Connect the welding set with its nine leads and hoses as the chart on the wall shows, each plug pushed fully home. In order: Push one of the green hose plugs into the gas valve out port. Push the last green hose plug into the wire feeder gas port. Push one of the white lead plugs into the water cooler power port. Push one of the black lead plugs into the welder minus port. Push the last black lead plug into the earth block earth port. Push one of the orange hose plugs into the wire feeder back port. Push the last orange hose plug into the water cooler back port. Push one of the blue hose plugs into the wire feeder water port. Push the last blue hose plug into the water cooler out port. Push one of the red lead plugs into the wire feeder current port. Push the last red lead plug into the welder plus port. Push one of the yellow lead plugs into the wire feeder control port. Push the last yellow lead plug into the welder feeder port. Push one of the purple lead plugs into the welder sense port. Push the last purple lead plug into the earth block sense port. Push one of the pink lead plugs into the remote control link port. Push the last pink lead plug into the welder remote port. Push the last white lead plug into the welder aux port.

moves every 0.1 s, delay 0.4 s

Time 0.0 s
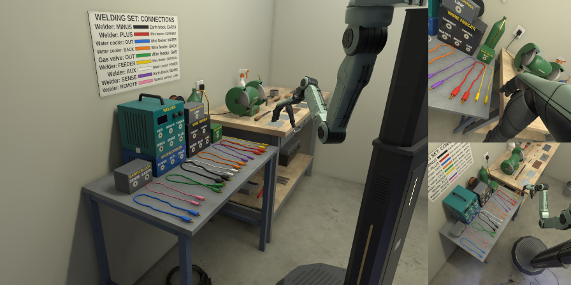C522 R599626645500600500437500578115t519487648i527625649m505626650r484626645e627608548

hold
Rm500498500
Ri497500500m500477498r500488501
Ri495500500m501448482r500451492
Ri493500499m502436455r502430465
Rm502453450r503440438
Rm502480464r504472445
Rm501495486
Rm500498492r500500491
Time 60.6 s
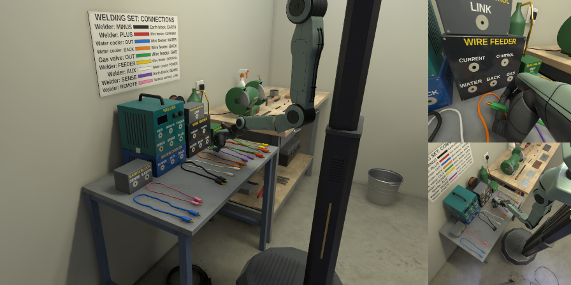C522 R498661628450586491481499598003t521540627i524570630m508554576r486551567e588586541

R500500515500517497500
R502501520499521497500
R503502524499522498500
R505504526499521497500
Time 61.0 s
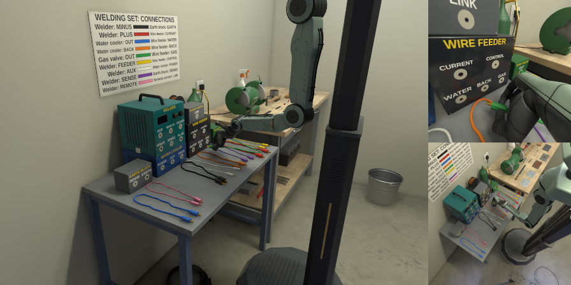C522 R498661633451587501502500600003t521540627i524570630m508554576r486551567e586586544

R505505526499519497500
R504505524499516498500
R502505519499512498500
R499503514500508498500
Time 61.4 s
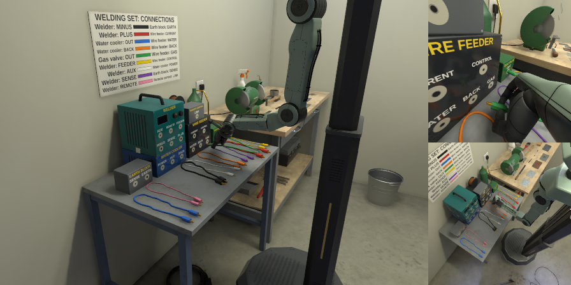C522 R499662643456589515532500595003t521540627i524570630m508554576r486551567e578586551

R497501509500504499500
R497500505
R498500502
hold
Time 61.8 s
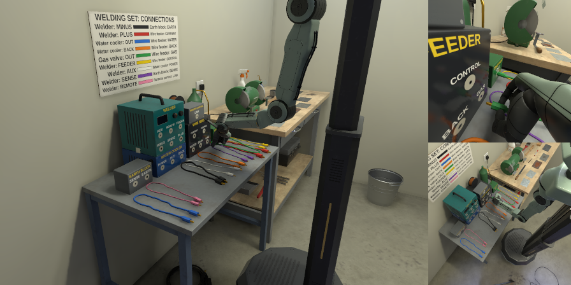C522 R501664653462590522552501585003t521540627i524570630m508554576r486551567e570584559

hold
hold
hold
R499500501500501500500
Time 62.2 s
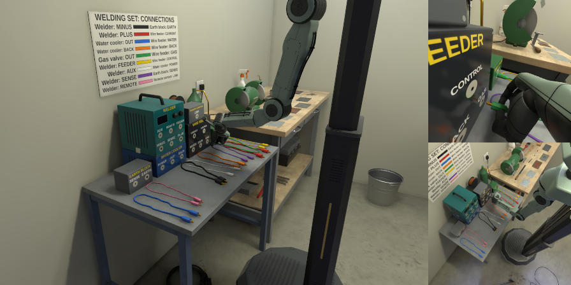C522 R500664655463590523554500584003t521540627i524570630m508554576r486551567e568584560

R497500503
R496500503
R497501502
R498500502
R499499501
hold
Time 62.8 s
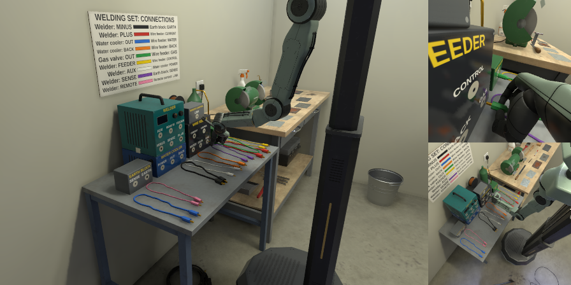C522 R499664656463590523554500584003t521540627i524570630m508554576r486551567e567583561

hold
hold
R499500500
R498500501
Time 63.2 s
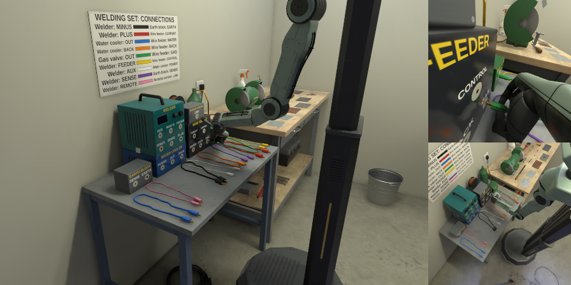C522 R499664656463590523554500584003t521540627i524570630m508554576r486551567e566583562

R497499501
R496499502
R497500502
R497500501
hold
R498500501
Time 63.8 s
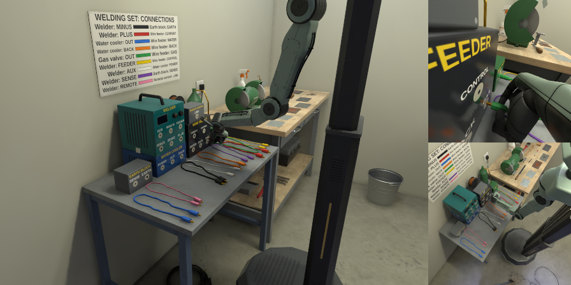C522 R498664657463590523554500584003t520540627i524570630m508554576r486551567e565583563

hold
hold
hold
R498499500499500499500
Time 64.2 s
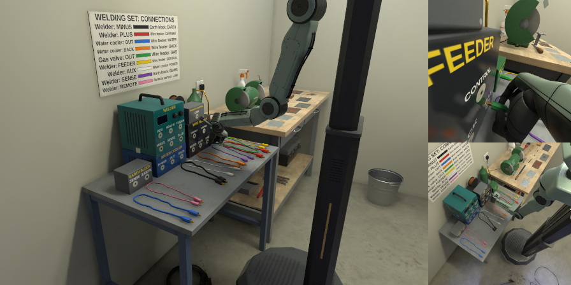C522 R497664657463590523555500584003t520540627i524570630m508554576r486551567e565583563

R498499500499499499500
R496500502500496500500
R493499503500494500500
R490498503
R488498503500498500500
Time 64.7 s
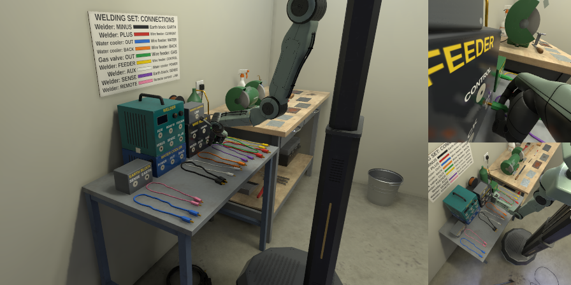C522 R497664657464591523554501584003t520540627i524570630m508554576r486551567e565583563

R487498502
R487498502
R487498502
R487498502
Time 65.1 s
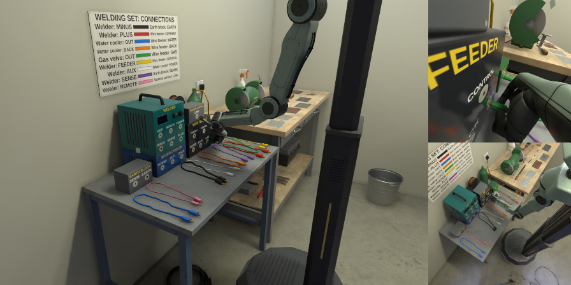C522 R496664658463591520550501587003t520540627i524570630m508554576r486551567e564582564

R487498502
R490499502
R492499503
R494499504
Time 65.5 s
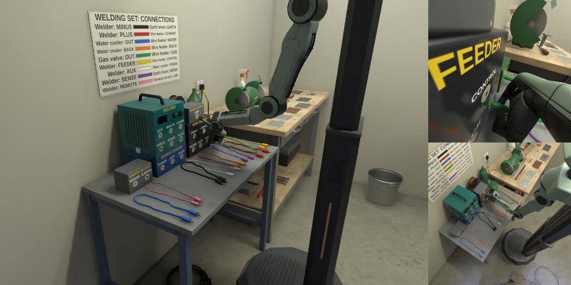C522 R495664658463590520550501587003t521541627i524570631m508554576r486551567e563582565

R496500502
R498500501
hold
hold
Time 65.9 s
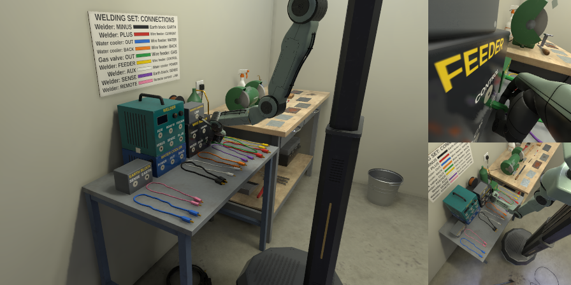C522 R494664658463590520550501587003t521541627i524570630m508554576r486551567e563582565

hold
hold
hold
R498500500
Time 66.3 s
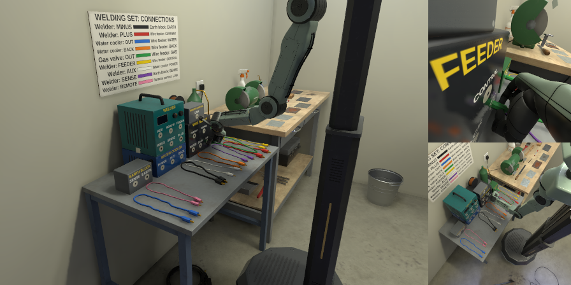C522 R495664658463590520549501587003t521541627i524570630m508554576r486551567e564582564

R499500500
R500500499
R501500499
hold
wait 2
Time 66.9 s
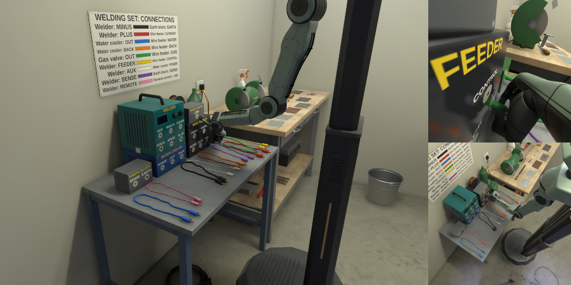C522 R495664658463590520549501587003t522541627i524570631m508554576r486551567e564582564

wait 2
Rt501512495i502487494
Rt499500500i500499500
Rt500499500i500500499
Ri500500499
Rt500500499i500500499
Rt500499500
Rt500495500i499504500m500500501r500500501
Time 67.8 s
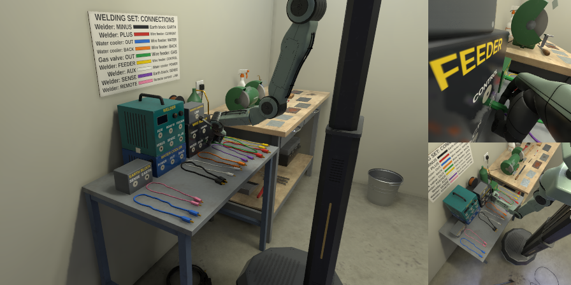C522 R495664658463591520549501587006t521538628i524572631m508554576r486551567e564582564

Rt500491500i499509499m500499506r500498506
Rt501493501i499510499m500499507r501497508
Rt501498501i500504500m500500507r501497508
R501498500t500502501m500500507r501499506
R502495499m500499506r500500504
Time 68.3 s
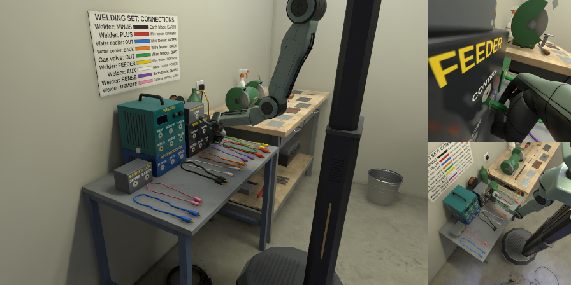C522 R495664658463591520549501587012t522534628i523576631m508554578r486551569e564582564

R505490495i500499500m500499505r500501503
R508484490
R510476484
R511467478
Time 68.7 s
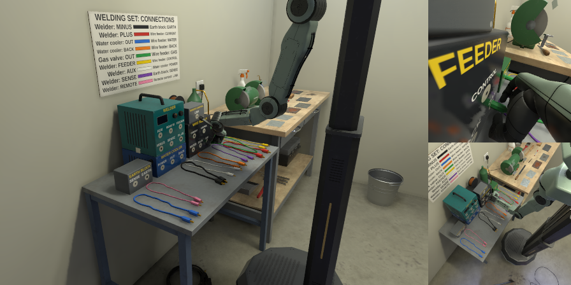C522 R495663658463591520549501587016t522532629i523581631m508553587r487548578e565583563

R511463473500499500500
R510461469500498500500
R508464470500495500500
R506471474500489500500
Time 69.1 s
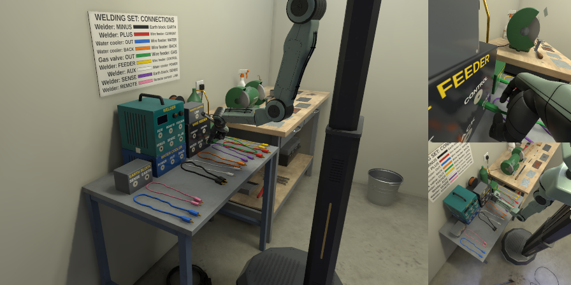C522 R499653651463591520549501587015t522533629i523580630m508552590r487549579e573585555

R504481479500483500500
R502490485499477500500
R501496489499474500500
R500498492500475501500
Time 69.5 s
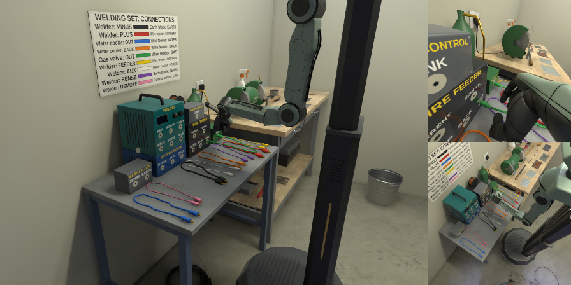C522 R503637638461590518542500591015t522533629i523580630m508552590r487549579e584586546

R499499493500477501500
R499499493500478501500
R500499493500478501500
R500500494500478501500
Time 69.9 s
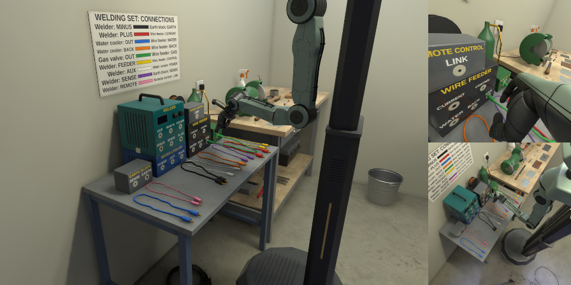C522 R503634632458591502506501600015t522533629i523580630m508552590r487549579e591586539

R499499494500478501500
R499499493500477500500
R499499493500475500500
R499500492500473500500
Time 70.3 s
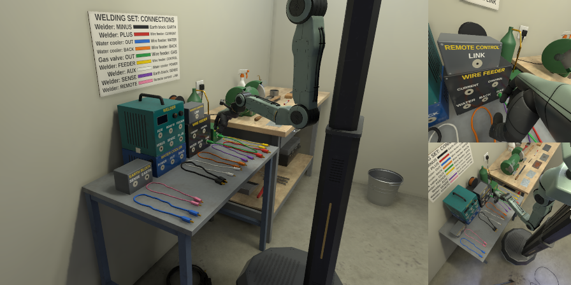C522 R503634628459590488473501596015t522533629i523580630m508552590r487549579e590586538

R499500491500472500500
R499500491499471500500
R499500489499470500500
R499501485499470500500
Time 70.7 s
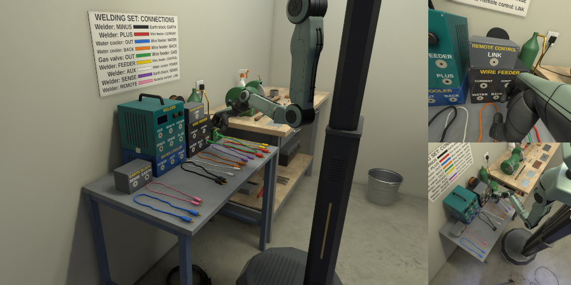C522 R503634624466590474439500579015t522533629i523580630m508552590r487549579e586586542

R500503480499470500500
R501505474499470500500
R502507470499470499500
R502507467500470499500
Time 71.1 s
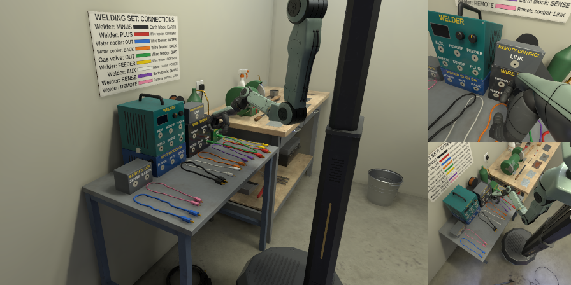C522 R502634618480590462411500545015t522533629i523580630m508552590r487549579e581586553

R502508465500470499500
R502508464499470499500
R503509463499470499500
R505510463499470499500
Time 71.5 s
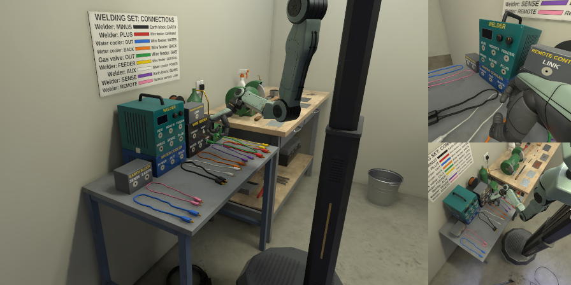C522 R504636605499590457400500501015t522533629i523580630m508552590r487549579e577585559

R511513463499470499500
R518517461499471499500
R522522462499473499500
R523528467500477499500
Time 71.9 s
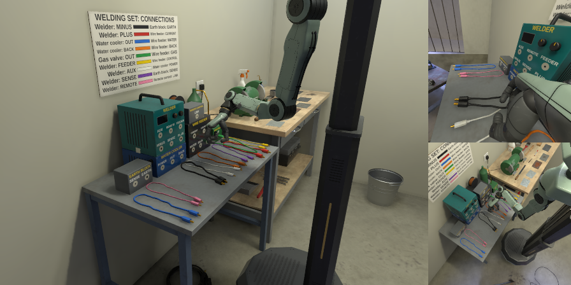C522 R505640590518590461410500457015t522533629i523580630m508552590r487549579e573584561

R520531475500482499500
R514530484500489499500
R508525492500494500500
R503518497
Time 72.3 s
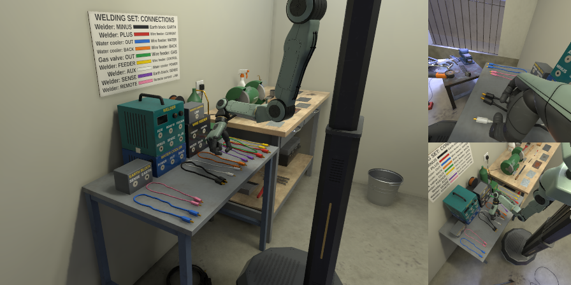C522 R514650574532590472434500425015t522533629i523580630m508552590r487549579e572585557

R501510500500500500500
hold
hold
R500500500
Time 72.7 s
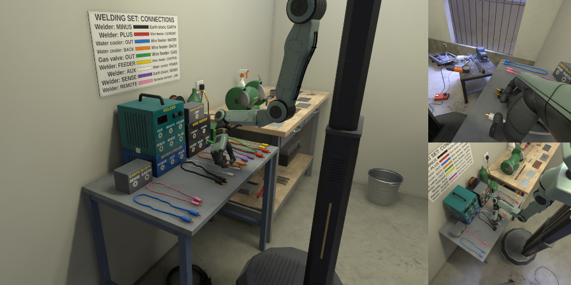C522 R518661570536590475443500418015t522533629i523580630m508552590r487549579e572585557

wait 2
R499504500
R499509501500499500500t500501499i500498499m500500499
R499514501t501500500i500499500m499500500
R500517501500499500500t500501500i500498500m500500499
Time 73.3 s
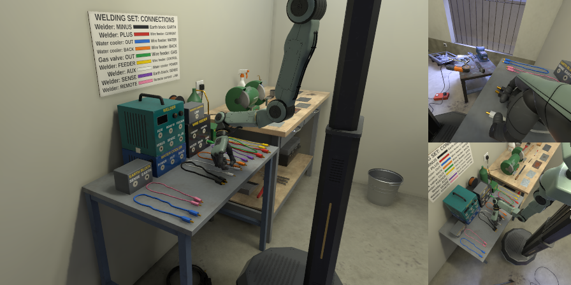C522 R518662570536590475443500418015t522533629i523580630m508552590r487549579e571585557

R500517500t500500501i500501501m500500501
R500514500
R500509500i500501500
R500505500
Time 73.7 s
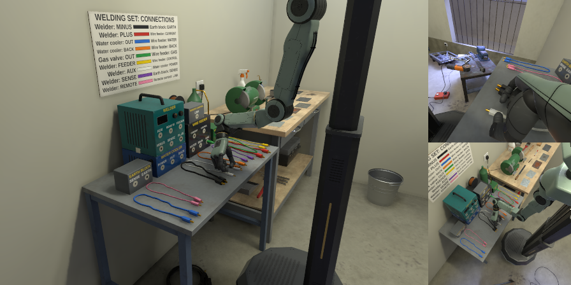C522 R518666570537590475444500417014t522533628i523579630m508552589r487549579e569584560

R500503500
hold
hold
Rt500499500
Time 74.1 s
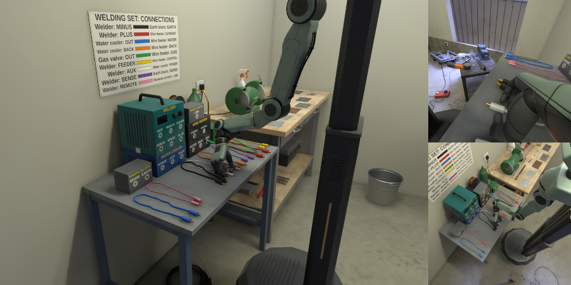C522 R518672570537590475444500417014t522533629i523580631m508552590r487549579e567583561

hold
hold
R500500500t499500500i500499500
Rt499504500i500496500
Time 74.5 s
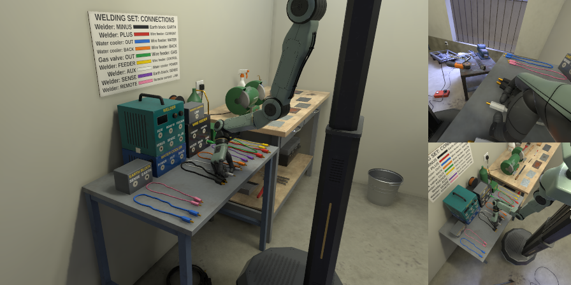C522 R518672570537590476444500417013t523533629i523580631m508552590r487549579e567583561

Ri500495500
Rt500504500i501495500
Ri501495500
Rt500502500i501495500
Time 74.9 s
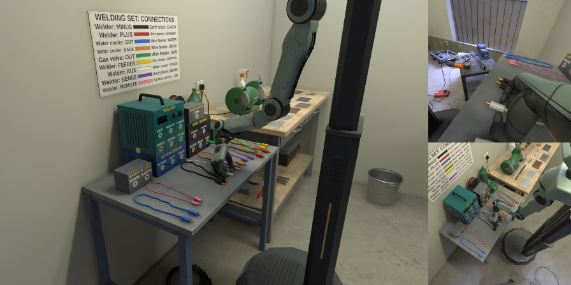C522 R518672570537590476444500417013t522533629i523579630m508552590r487549579e567583561

Rt500502500i500495500
Rt500502500i500495500
Rt500499499i500499499
Rt501508496i502491495m500500497r500500498
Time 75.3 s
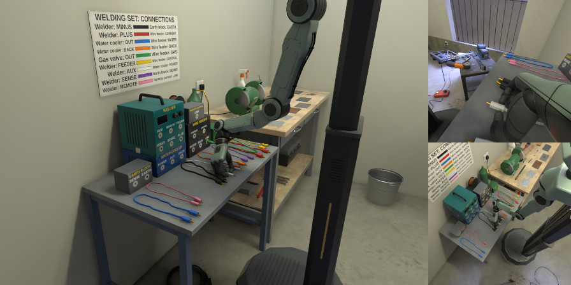C522 R518672570537590476444500417006t522538628i524573631m508552590r487549579e567583561

Rt502518491i504483489m500499496r500500496
Rt502517492i503485491
Rt501513495i502488494m500500496r500500497
R500497500t501510497i502491496m500500496r500500497
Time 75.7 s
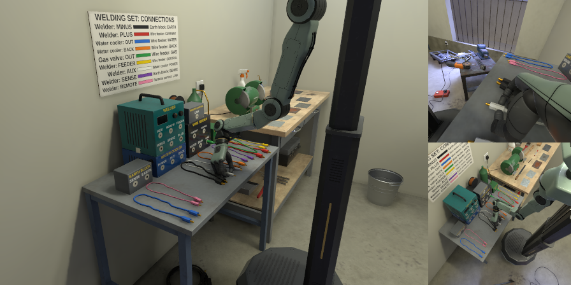C522 R518672570537590476444500417004t522538628i524570631m508552590r487549579e567583561

R500492500t501510496m500500496r500500497
R500485500i502490495m500500496r500500497
R500480500m500500496r500501497
R500481500m500500496r500501497
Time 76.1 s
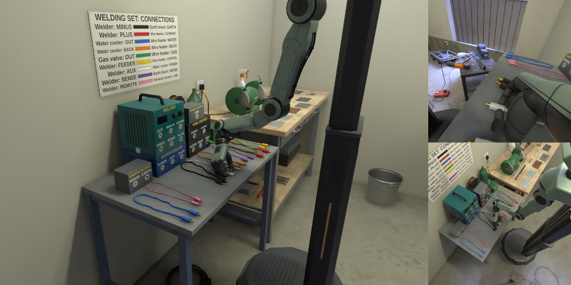C522 R518672570537590476444500417001t522540628i525568630m508552585r487549575e567583561

R500486500t502513494i502487493m500500497r500501497
R500492499t502514493i502486492m500501498r500501497
Rt502510496i502490495m500501498
R500500500m500502498r499502499
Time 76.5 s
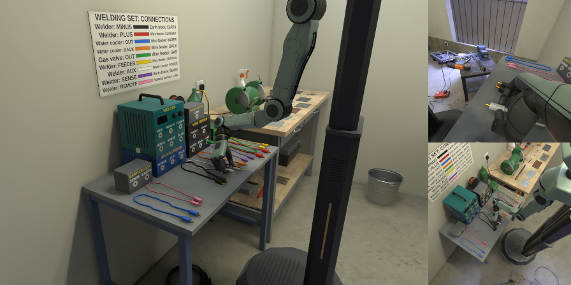C522 R518665570536590476444500417001t522540628i525568630m508552579r487549571e570584558

hold
hold
R500496501499502500500
R500491502498505500500
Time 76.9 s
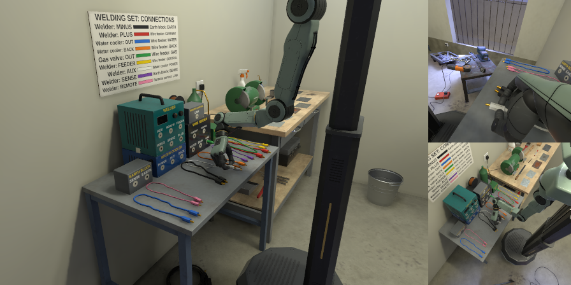C522 R518662570536590476444500417001t522540628i524568630m508553576r487551568e571584558

R500483504495510500500
R500474505493515499500
R500465508491520500500
R500459508489523500500t502513494i502487493
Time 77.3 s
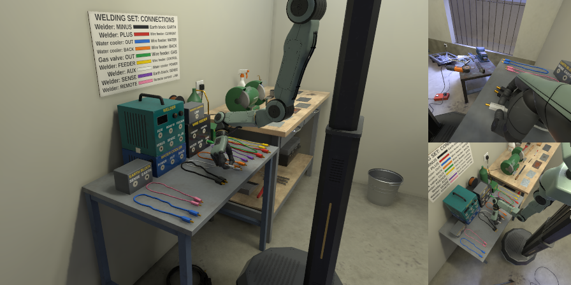C522 R518660570535590473441499419002t522540628i525568630m508554575r486552568e571585558

R500456508488525501500t502515492i503485491
R501455508488526502500t503518491i504483490
R501455509487526503500t503520489i504481488
R501455509487524503500t503522488i504479486
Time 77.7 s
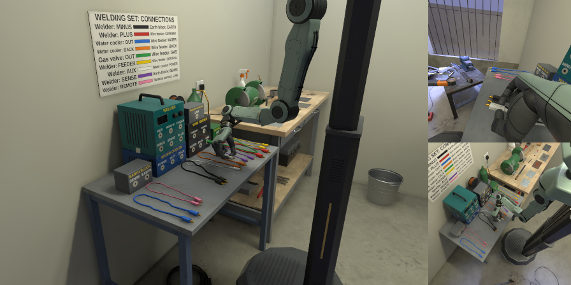C522 R517645573524585453421489440002t522540628i524568630m508554575r486552568e577585555

R500453509485522503500i505479486
R499451509482519502500
R499450511478515501500
R499449512474511500500
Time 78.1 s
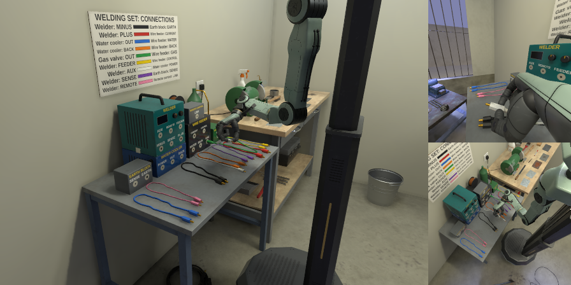C522 R516625576498575434405477477001t522540628i525568630m508554575r486552568e583586548

R499447513472509501500
R499446513472508503500
R499446512472507504500
R499445511472505504500
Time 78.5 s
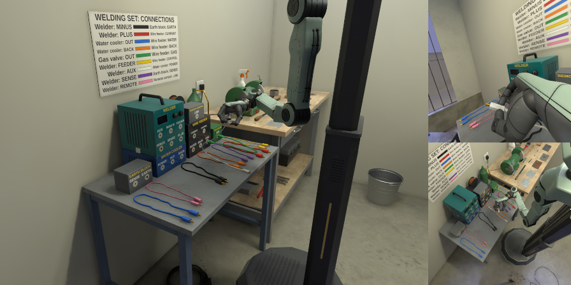C522 R515602580478552417404473508001t522540628i525568630m508554575r486552568e584586546

R498442510473502502500
R498438508475498500500
R499434507478493497500
R499432505480488495500
